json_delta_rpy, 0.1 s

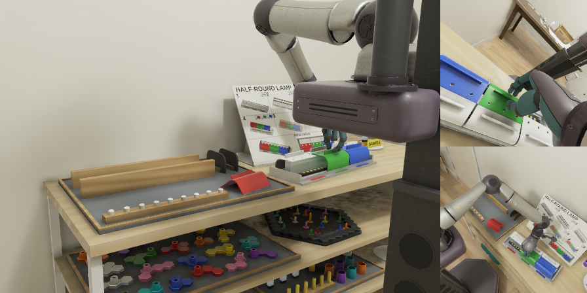R 427 -294 84, -3 -2 -100, -100 -9 3, 16, tips 15 31 124, 24 62 126, 6 62 126, -10 40 66, -22 39 60. Base. Camera -451 721 369, 82 -53 -22, -55 -84 1

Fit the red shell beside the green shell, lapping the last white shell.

{"arm": {"position": {"x": 1.0, "y": 9.4, "z": 2.0}, "rotation": {"roll": 0.4, "pitch": -1.1, "yaw": 5.0}, "grip": 0.17}}
